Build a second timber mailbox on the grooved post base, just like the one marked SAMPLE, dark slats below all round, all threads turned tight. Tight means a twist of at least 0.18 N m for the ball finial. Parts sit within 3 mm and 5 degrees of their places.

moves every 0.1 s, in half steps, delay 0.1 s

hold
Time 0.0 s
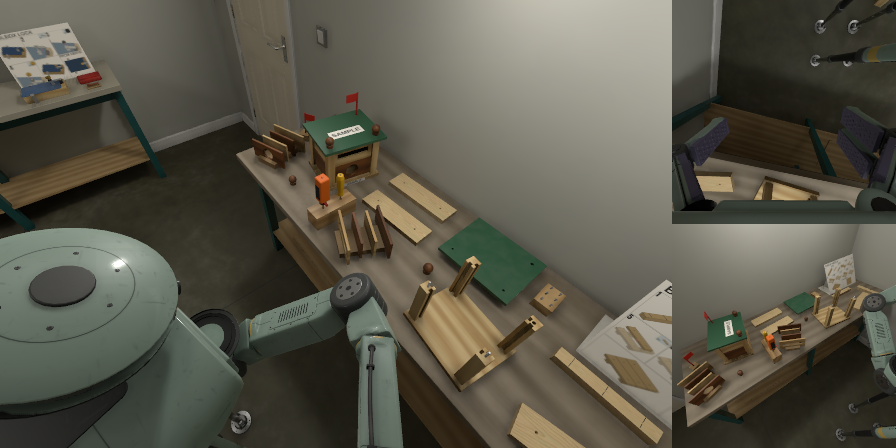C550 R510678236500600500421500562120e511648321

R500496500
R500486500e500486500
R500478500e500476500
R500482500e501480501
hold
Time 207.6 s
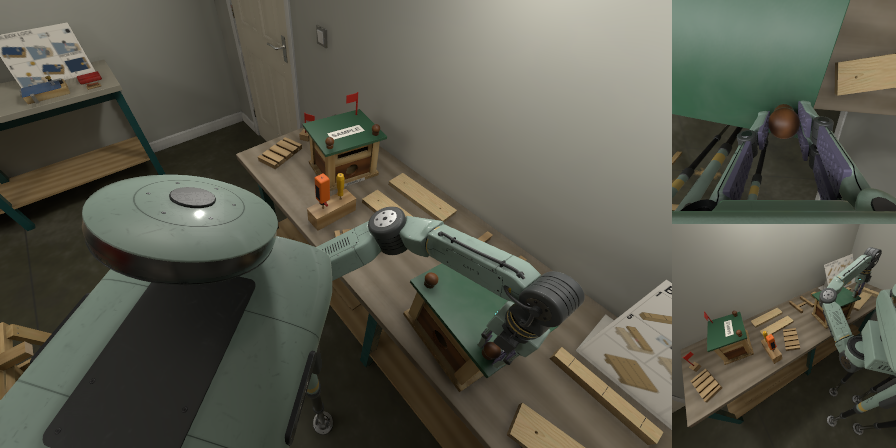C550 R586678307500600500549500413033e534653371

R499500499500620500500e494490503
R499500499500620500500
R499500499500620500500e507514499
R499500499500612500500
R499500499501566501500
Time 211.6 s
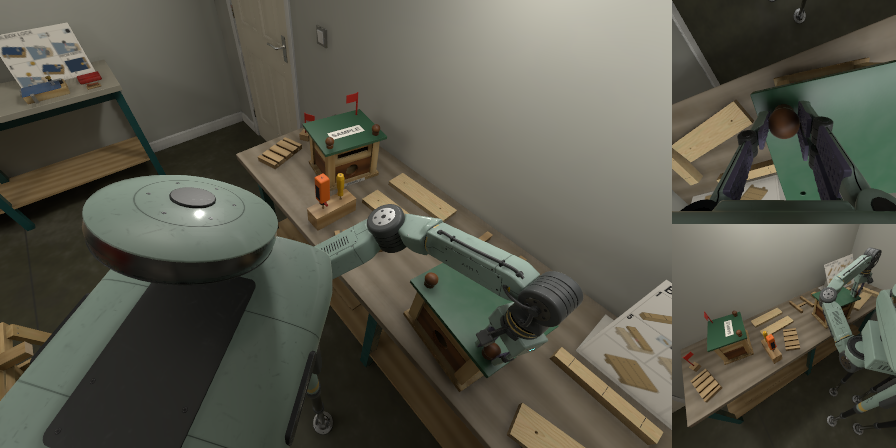C550 R586678307501600500495500600033e533652372

R500500500501620501500e504510496
R501500499503618500500e497496500
R501500499501618499500e499494499
R501500499501618499500
R501500499501620499500e499496499
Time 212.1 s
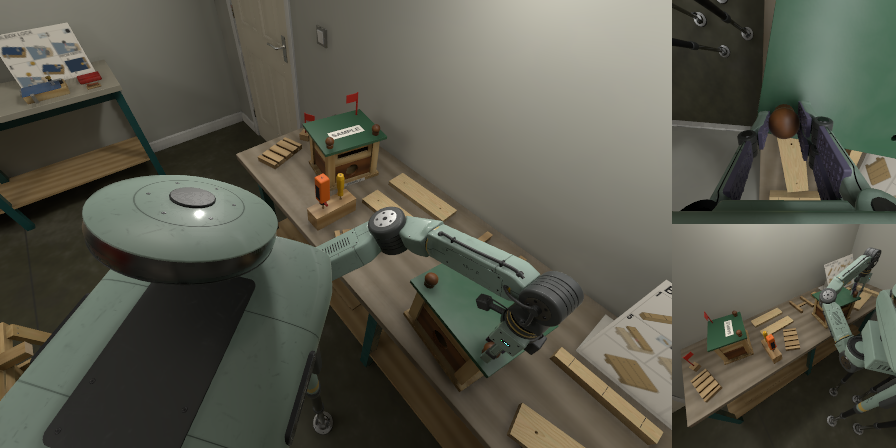C550 R586678307500600500588500547033e534654371

R501500499501618499500e496488501
R501500499501616499500
R500500497501618499500e501508501
R499500499500618500500e494490503
R499500499500620500500
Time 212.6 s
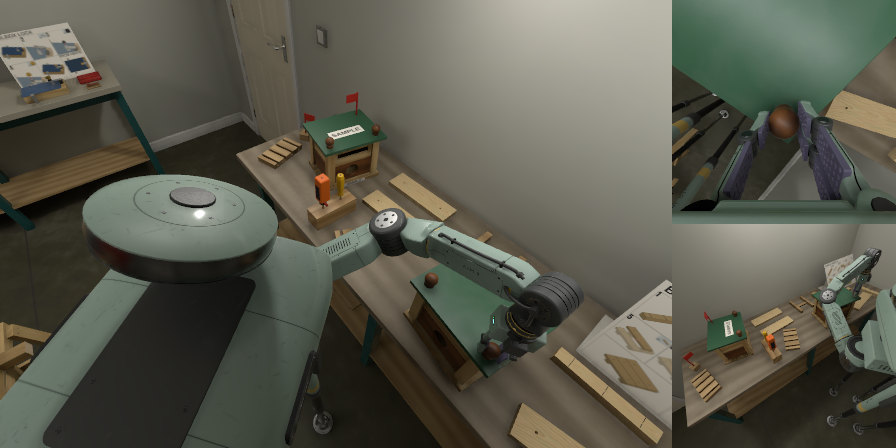C550 R586678307500600500581500442033e534652372

R499500499500620500500e503506500
R499500499500616500500e496490501
R499500499500618500500e497492500
R499500499500618500500
R499500499501618499500e507516499
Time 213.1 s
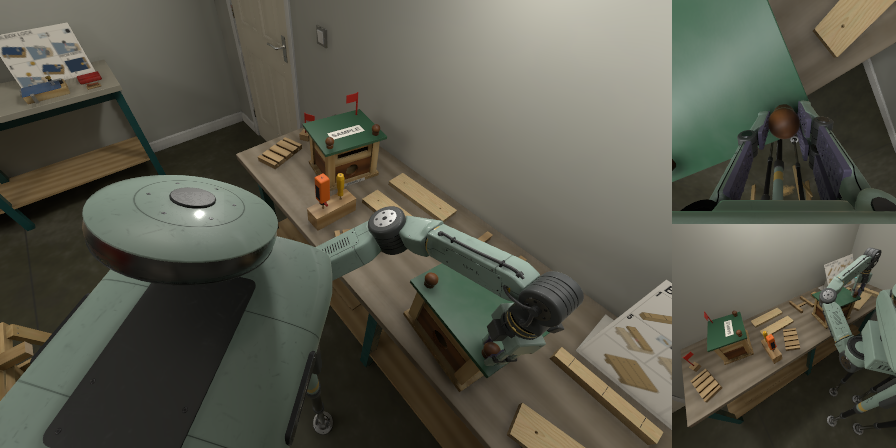C550 R586678307500600500483500401033e534653372

R499500499503612500500
R500500500501568501500
R500500500500524500500
hold
hold
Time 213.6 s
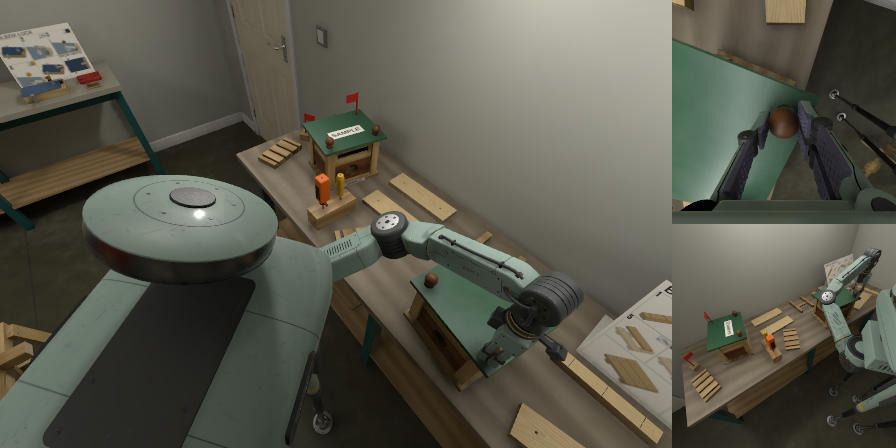C550 R586678307500600500435500424033e535656371

R500500500500450500510e496488501
R500500500500400500500
R500500500500384500500e491482503
R500498500500384500500
R500498500499380499500e490480504
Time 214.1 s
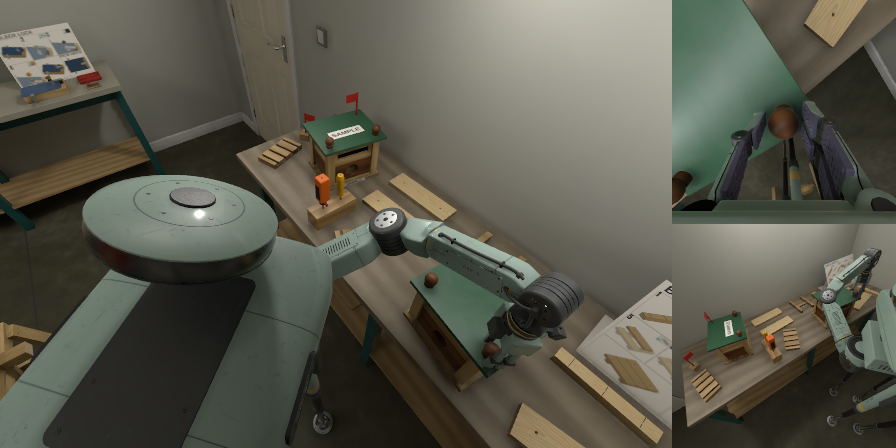C550 R586678307500600500512500401043e534652371

R500500500499384499500
R499500501500382500500e489480503
R500500500499380501500
R500498500497382500500e489478503
R500500500500382500500
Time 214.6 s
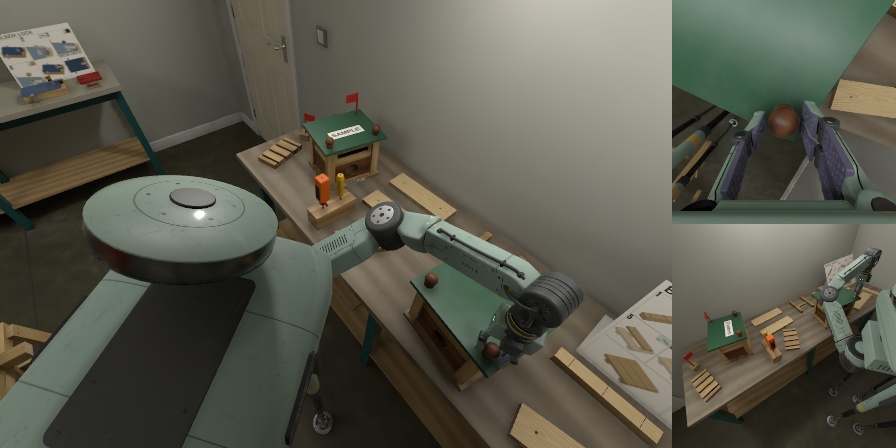C550 R586678307501600500594499467043e531647372

R500500500500382500500e487474498
R501500499499384499500
R500500500499384499500e497494500
R500500500499380501500
R500500500499384501500e500502500
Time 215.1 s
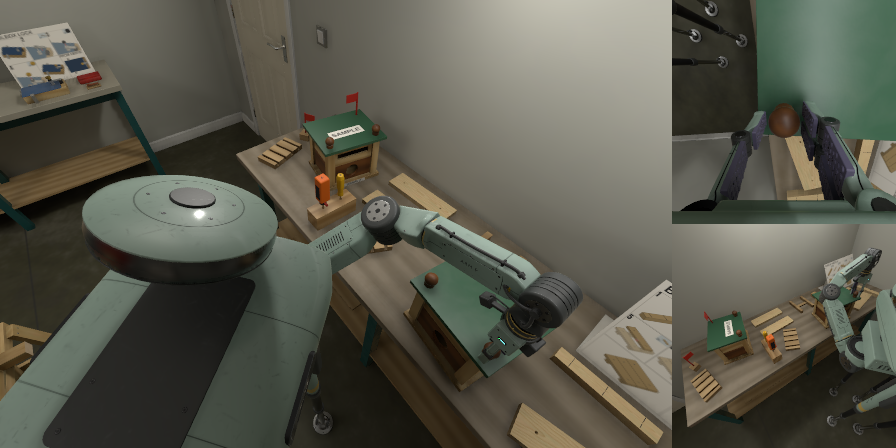C550 R586678307500600500570500571043e529643372

R500500500500384500500
R500500500500382500500e499498501
R500500500499384499500e501502501
R500500500499384499500
R499500501500380500500e501504501
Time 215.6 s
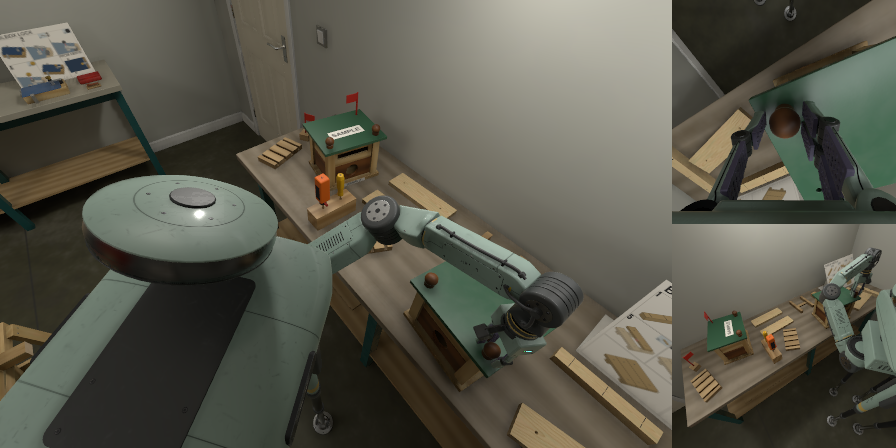C550 R586678307501600500467500595043e528642372

R500498500500382500500
R500502500500382500500e503504500
R500500500499382499500
R500500500499398499460
R500500500500484500460
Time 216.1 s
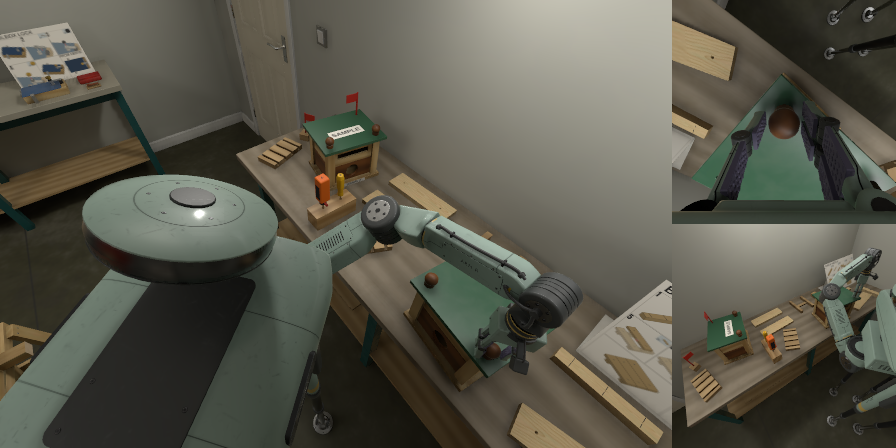C550 R586678307501600500401501516043e528642372

R500502500500572500460e508514500
R500502500500610500461
R500500500501616501500
R500500500501618501500e513522499
R500500500500616500500
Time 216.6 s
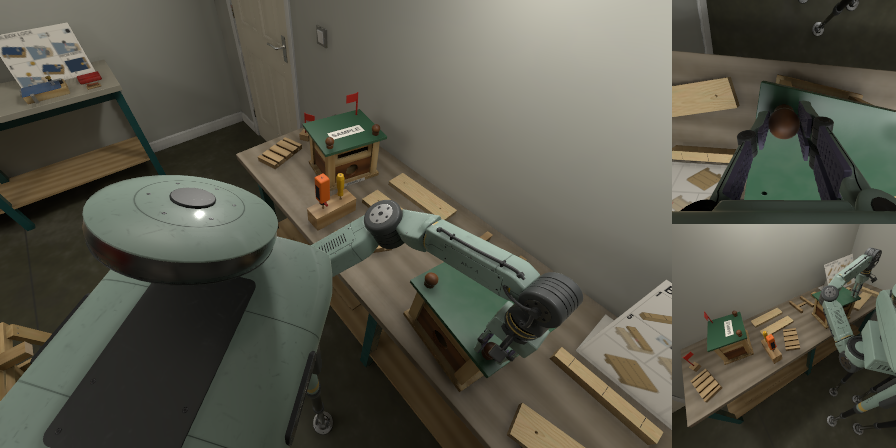C550 R586678307501600500453500588033e531648372

R500500500500616500500e510518499
R501500499501616501500
R501500499503618500500e509518495
R501500499501620499500
R501500499501618499500e501504499
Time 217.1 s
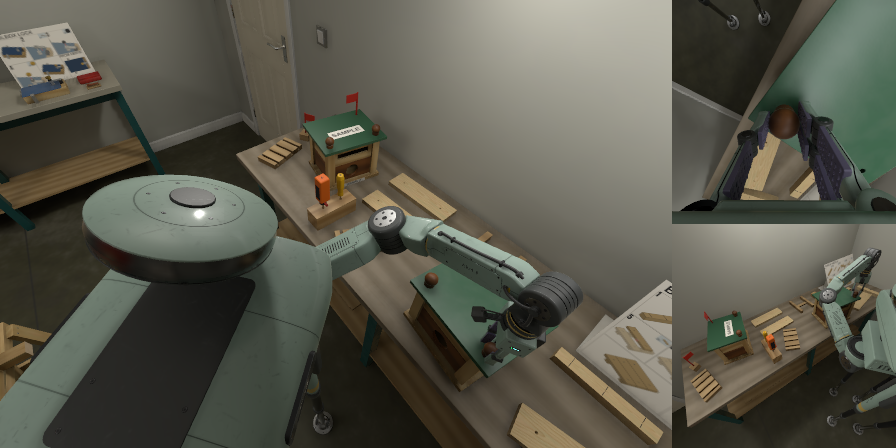C550 R586678307500600500558500581033e534653372

R501500499501618499500e496490501
R501500499501616499500
R501500499501616499500e504510499
R500500497501618499500e494490500
R500500497501618499500e496490501
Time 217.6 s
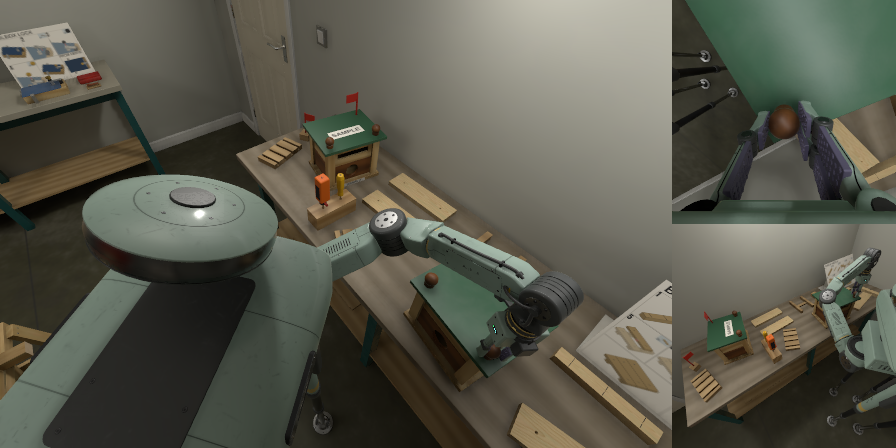C550 R586679307500600500598500482033e534653372

R500500497500616500500
R500500497500620500500e500500500
R500500497500620500500e494492503
R499500499500618500500
R499500499500618500500e500500500
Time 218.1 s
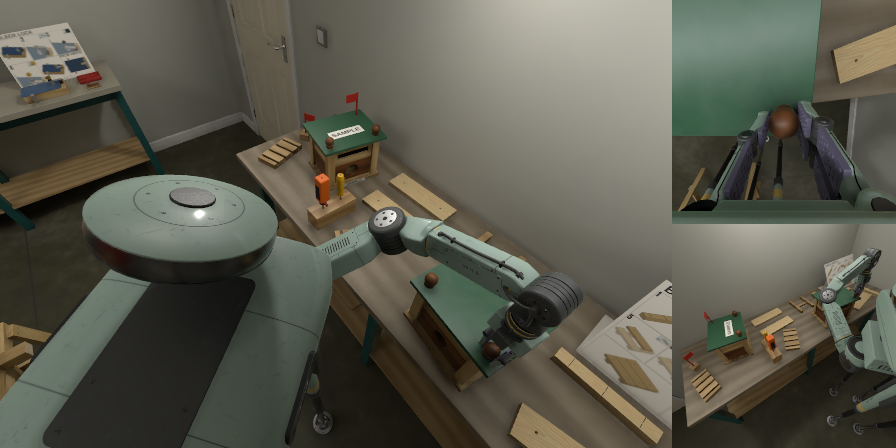C550 R587679307501600500528500404033e534653372

R499500499501618501500e494488500
R499500499501620501500
R499500499503612500500e504512499
R499500499501568499500
hold
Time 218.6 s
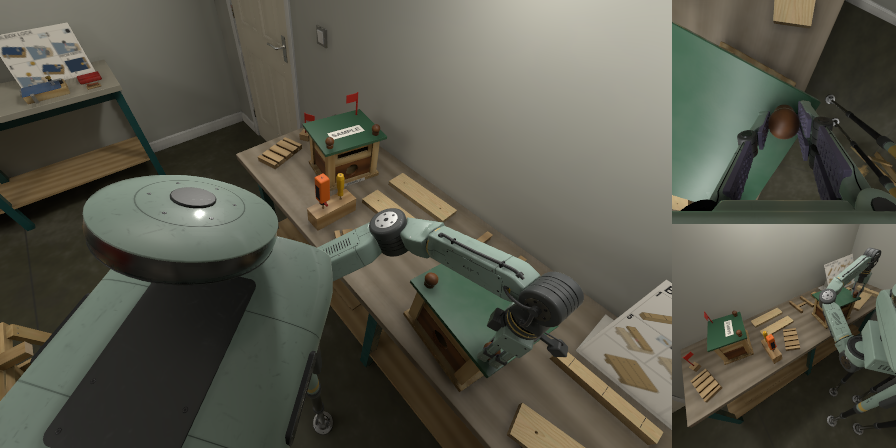C550 R587679307500600499437500423033e534654372

hold
hold
R500500500500452500510
R500500500500402500500e493482501
R497498500501386499500
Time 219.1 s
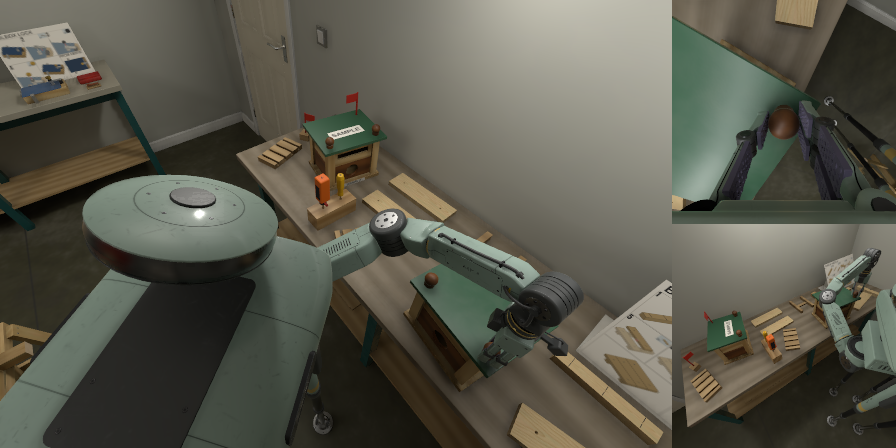C550 R587679307500600500466500406041e534653372

R499498501500384500500e489478503
R501500501500386500500
R501500501500384500500e490480501
R499500499499384499500
R500500500499386499500e489478503
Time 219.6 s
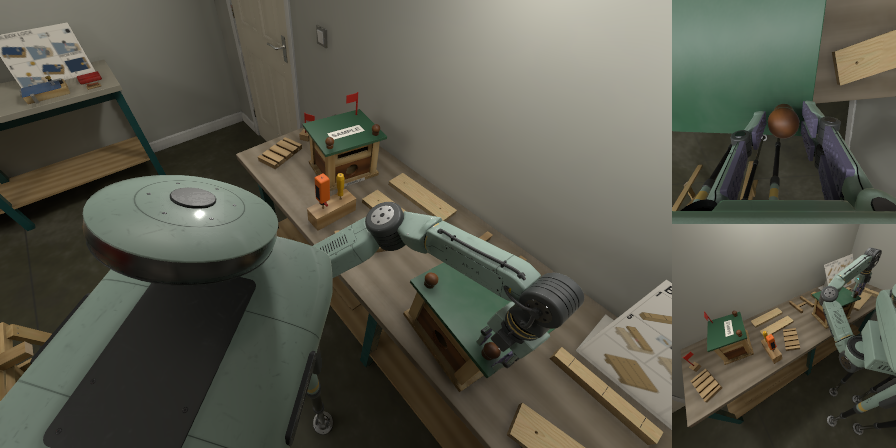C550 R586679307501600500569500427043e531647372

R500500500497386500500
R500500500500382500500e486476500
R500500500500386500500e494488497
R500498500499388499500
R500500500497384500500e500500500
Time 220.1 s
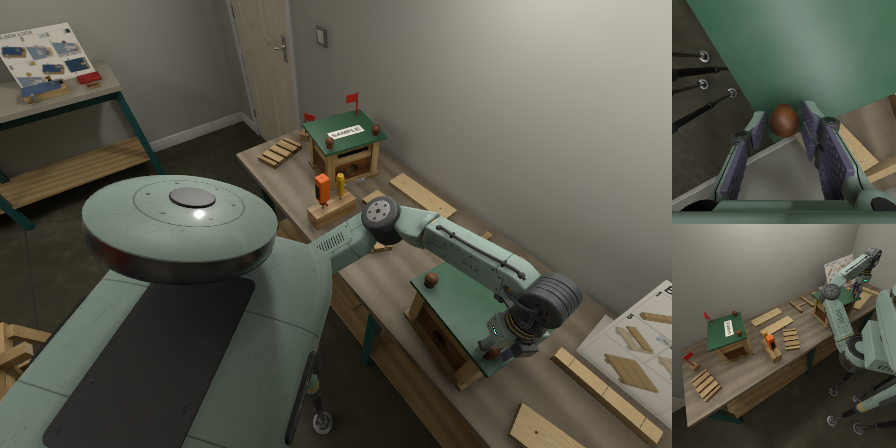C550 R586679307501600500596499528043e529643372

R500500500499386501500e503504500
R500500500500386500500
R500500500500384500500e500500500
R500500500500384500500
R501500501499382499500e500500500
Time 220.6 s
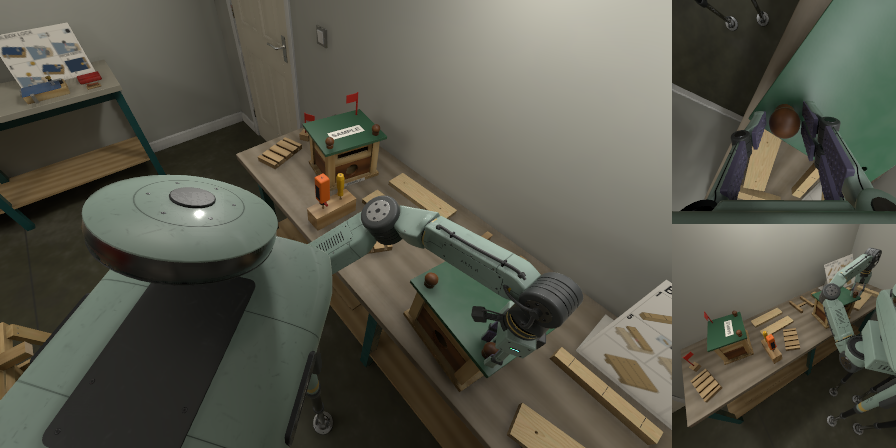C550 R586679307500600500520500598043e529643372

R500500500499382499500
R500500500499386501500e500500500
R500500500500388500500e506508500
R500500500500384500500
R500500500499384499500e501504501
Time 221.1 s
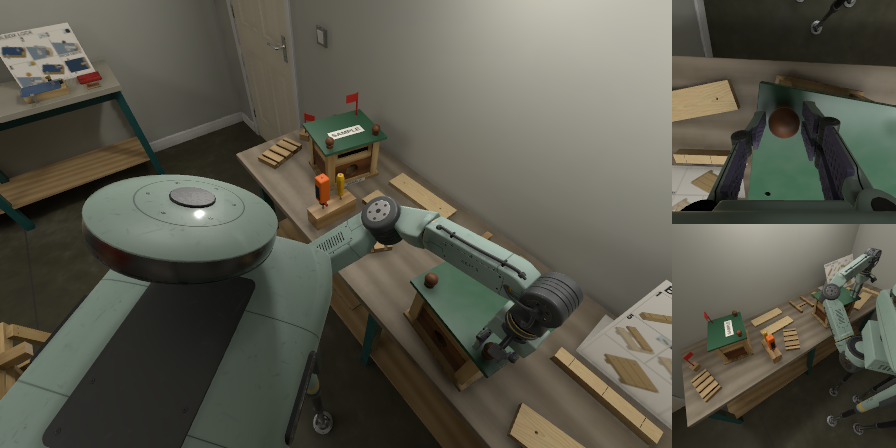C550 R586679307500600500422500563043e529643372

R500500500499382499500
R500502500500384500500
R500500500500394500460
R500500500499434499460e492484500
R500500500499476499460
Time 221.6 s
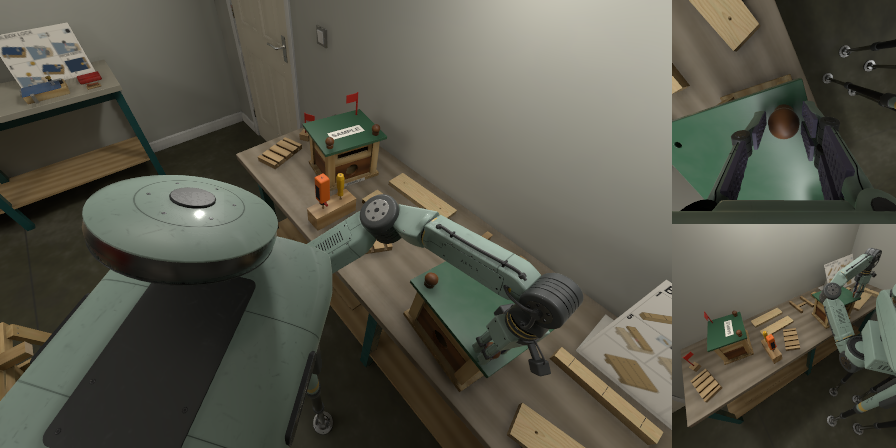C550 R586679307501600500404501474038e528641372

R500500500500496500463
hold
hold
hold
hold
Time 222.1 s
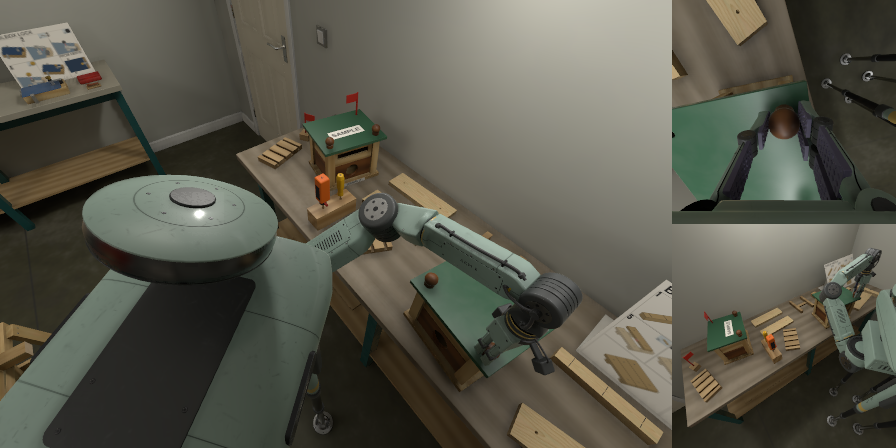C550 R586679307501600500404501472033e527640372

R500500500500550500500
R500500500501598501500e511522503
R500500500501614501500
R500500500501614501500e511522500
R500500500501616501500
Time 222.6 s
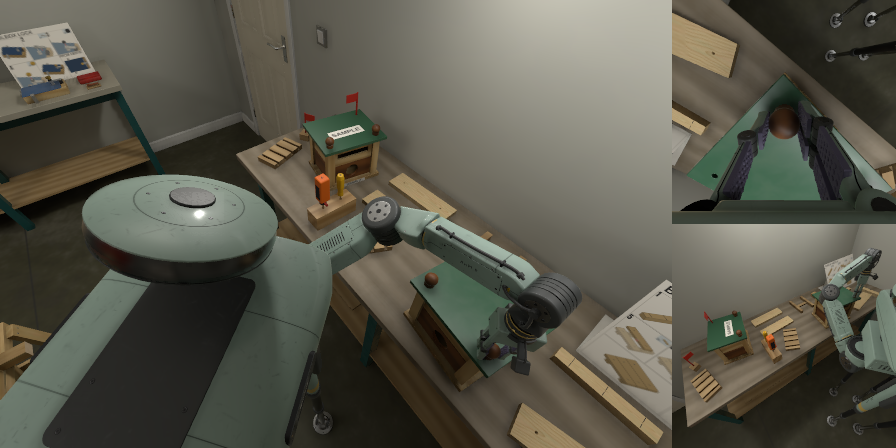C550 R586679307501600500413501549033e530645373

R500500500501616501500e511522497
R500500500501614501500
R500500500501616501500e511518495
R500500500503616500500
R500500500503616500500
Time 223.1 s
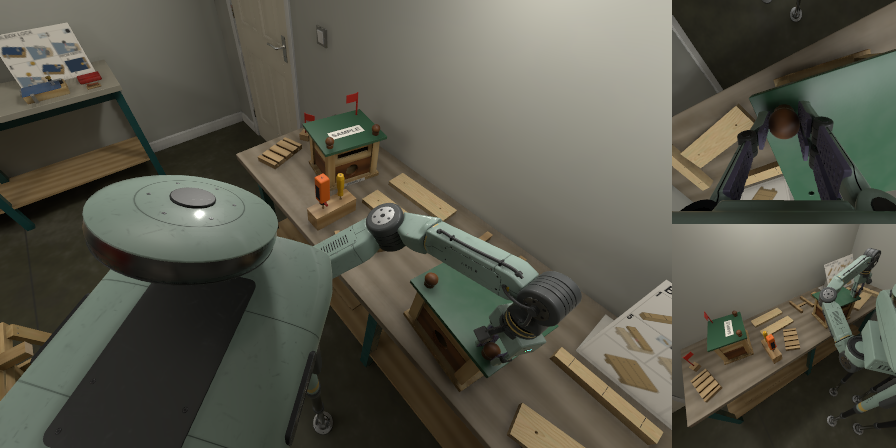C550 R586679307501600499504501600033e533651373

R500500500503616500500e510512490
R501498499503614500500e502504496
R501498499501616499500e497490497
R501498499501616499500
R501498499501616499500e503506497
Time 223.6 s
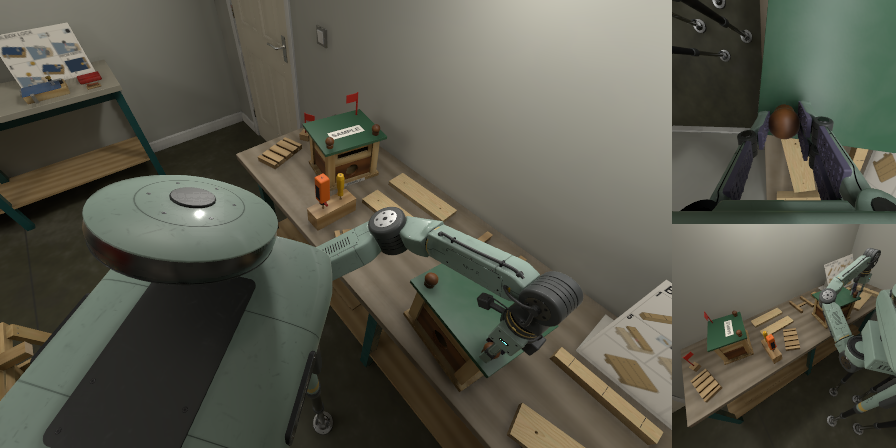C550 R586679307499600499590501543033e534653372

R501498499501616499500e494488500
R501498499500616497500e494488503
R500498497500614497500
R500498497500616497500e501502501
R499498499499614499500e496490504
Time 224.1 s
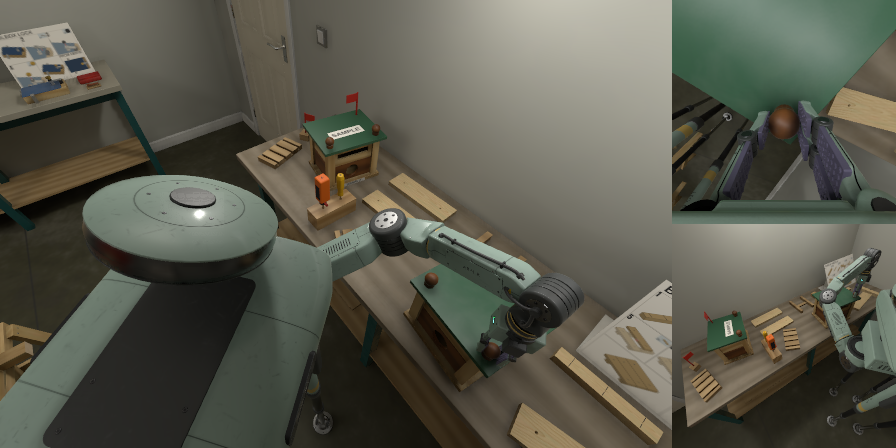C550 R586679307500600500580500440033e534653371

R499498499500618500500
R499498499500618500500e503508500
R499498499500616500500e494490503
R499498499500616500500e496492501
R499498499500616500500
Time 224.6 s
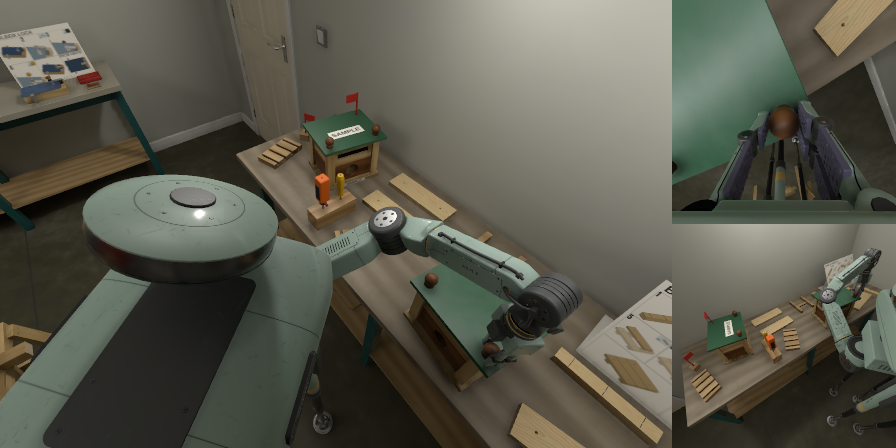C550 R586679307501600500482500402034e534653372

R500498500500608500500e507512496
R499498499500572500500
R499498499500526500500
hold
hold
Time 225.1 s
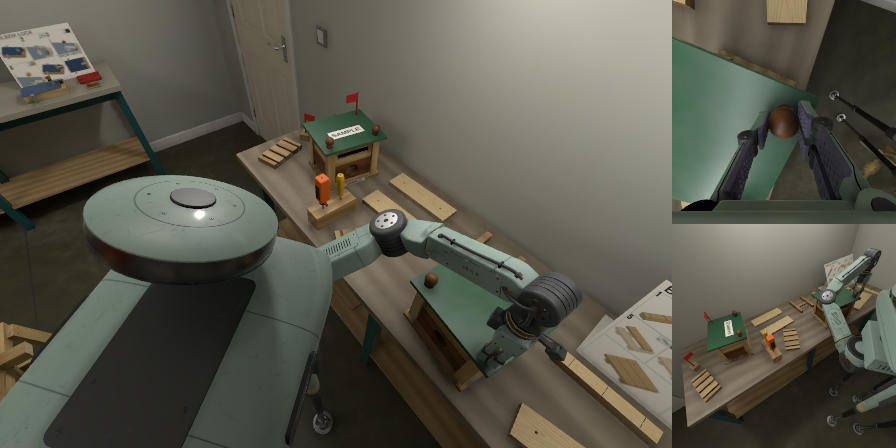C550 R586679307501600500436500423033e535655372

R500498500500502500523
hold
hold
hold
hold
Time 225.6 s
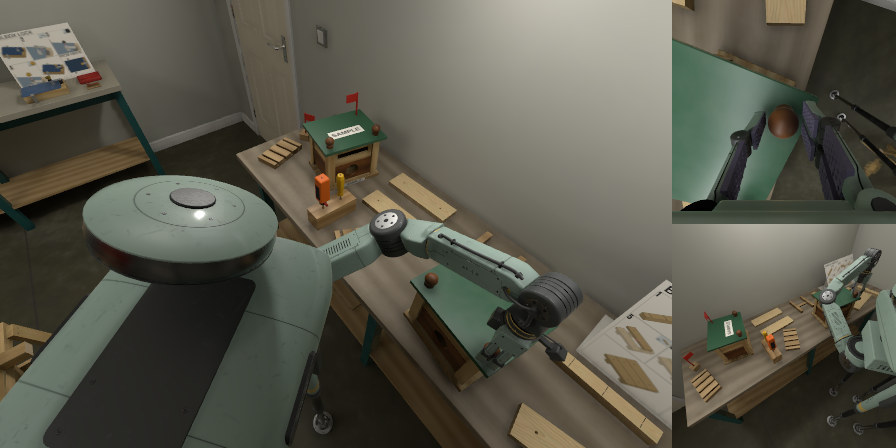C550 R586678307501600500436500423053e535654371

hold
hold
hold
R500478500
R496454504
R480448519500494500500e484468509
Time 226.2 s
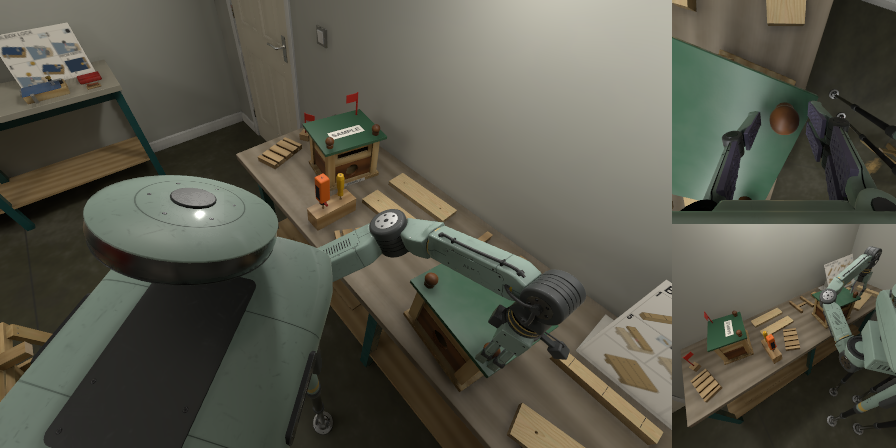C550 R586674307501600500436500424056e534652370

R462456541500488500500e471466542
R446474562500484500500e461478570
R436494572500480500500e458494584
R433502577501478501500e454504588
R433502577500480503500e450506584
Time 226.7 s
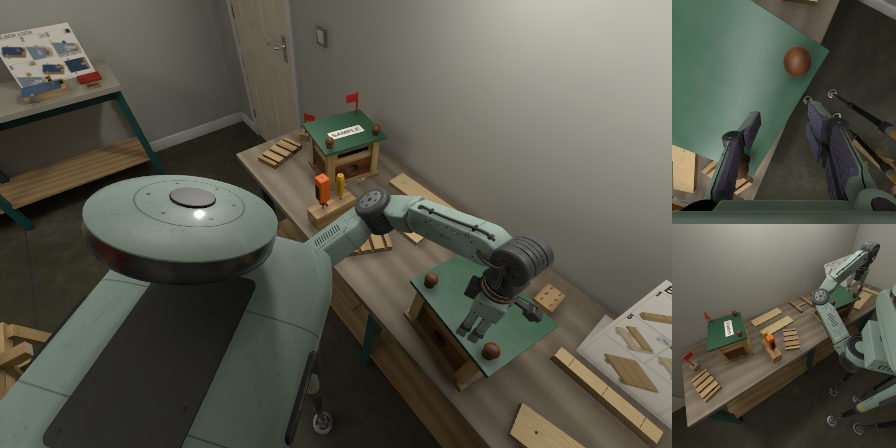C550 R572668323502600500448501414056e524648388

R430502577500480503500e444506581
R430502577500478503500e438506578
R433502575500478503500e434506570
R433504575500478503500e426502567
R433506577500480503500e405486565
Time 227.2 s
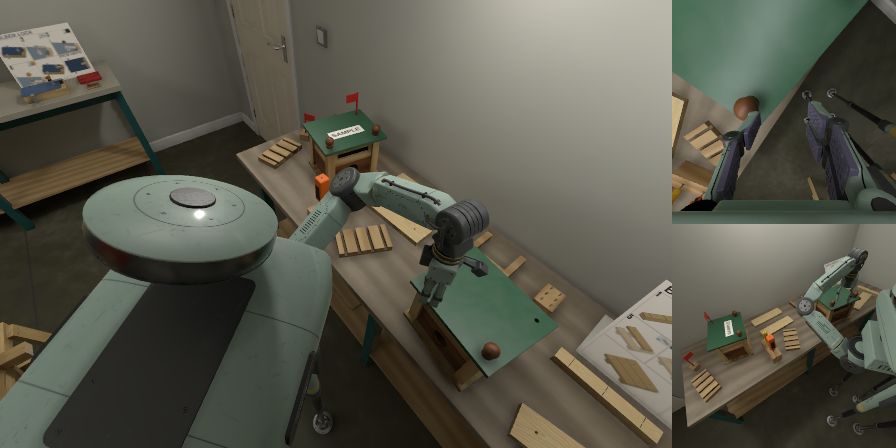C550 R553668344501600500466500406056e506649409

R433512577500480503500e399492562
R434526573501480501500e408510557
R439538569501480501500e398506550
R440546568499480501500e395516547
R443544562499482501500e410528539
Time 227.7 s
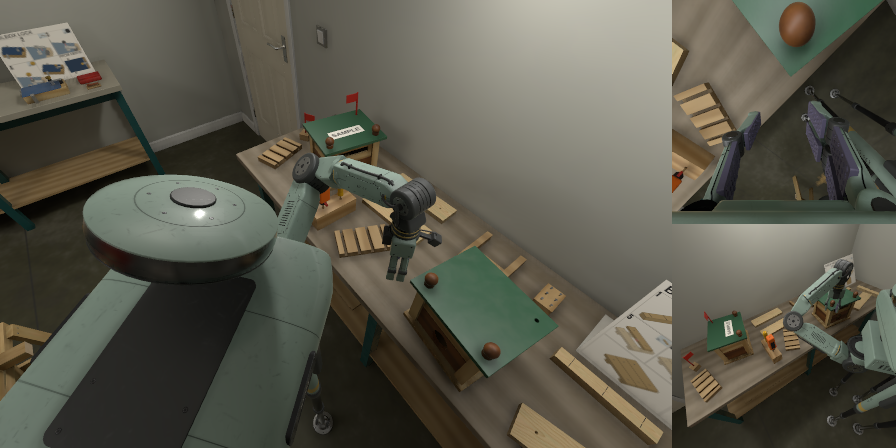C550 R535676364501600500485500401056e477650425

R459538547500488503500e426514523
R474528530501492501500e439494508
R485514514e465490500
hold
hold
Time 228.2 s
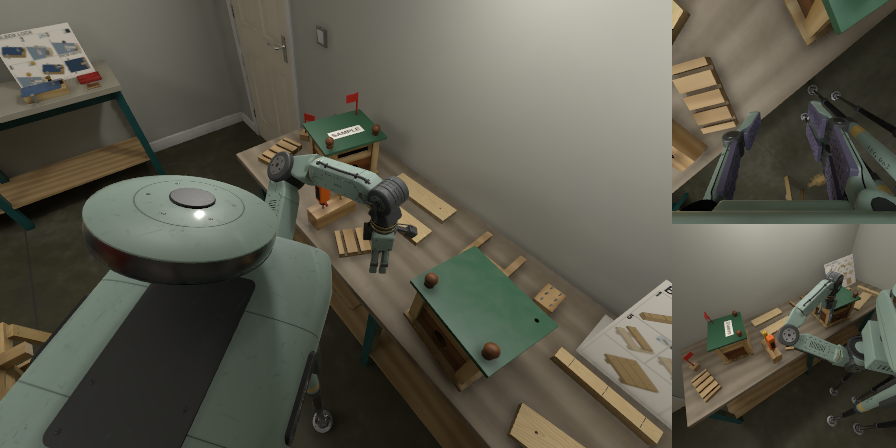C550 R529682371501600500492500400056e464651428

hold
hold
B503503498
B510508493
B519514488
B527520484
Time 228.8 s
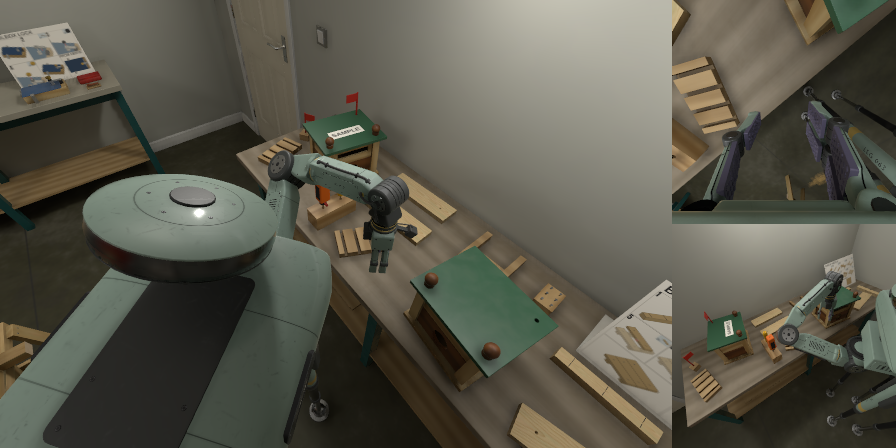C550 R528682373501600500490501400056e465651432

R500502503 B535525480
B540528477
B546532473
B548535471
B552537469
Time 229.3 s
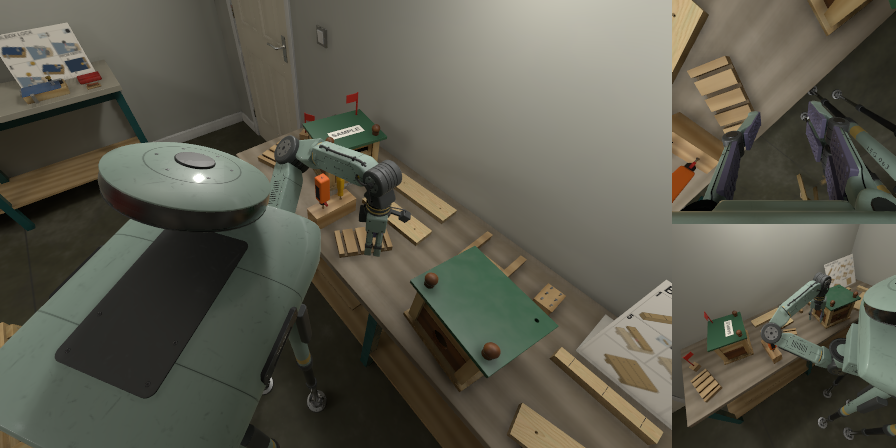C550 R526683390501600500482500402056e469651455

B554538468
B556539468
B556539467
B553537469
B551536469
